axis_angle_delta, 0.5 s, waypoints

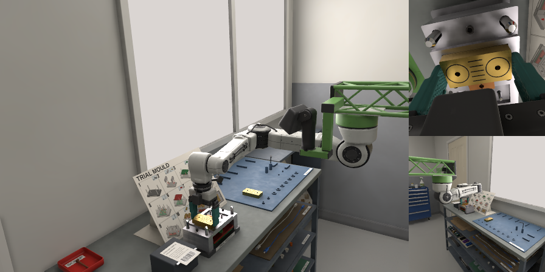R 761 391 106, 0 -1 -100, 100 -2 0, 90. Base. Camera 116 1240 717, 57 -78 -26, -81 -58 -6

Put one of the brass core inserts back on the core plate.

position: 0.1 0.1 0.1; gripper: 8.0
base: 0.0 0.0 0.0
